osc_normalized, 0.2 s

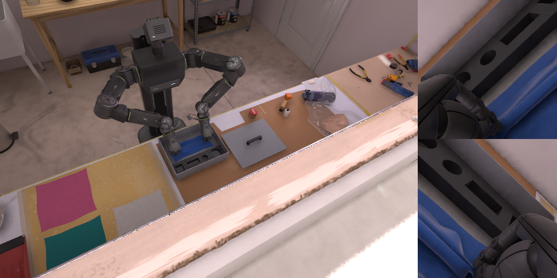R 523 -94 28, 0 4 -100, 100 6 0, 0, tips 11 36 103, 18 41 105, 2 43 106, -11 38 102, -23 40 91. L 512 84 29, 0 -3 -100, -100 4 0, 0, tips 13 -42 103, 18 -40 105, 3 -40 104, -11 -38 102, -24 -40 92. Base. Camera 1217 -342 1248, -47 31 -83, 45 89 7

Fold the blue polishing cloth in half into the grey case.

[0.000, -0.004, 0.014, 0.000, 0.000, 0.000, 1.00, 0.000, 0.000, 0.000, 0.000, 0.000, 0.000, 0.000, 0.000, 0.000, 0.000, 0.000, 0.000, 0.000, 0.000, 0.000, 0.000, 0.004, 0.015, 0.000, 0.000, 0.000, 1.00, 0.000, 0.000, 0.000, 0.000, 0.000, 0.000, 0.000, 0.000, 0.000, 0.000, 0.000, 0.000, 0.000, 0.000, 0.000, 0.000, 0.000, 0.000]
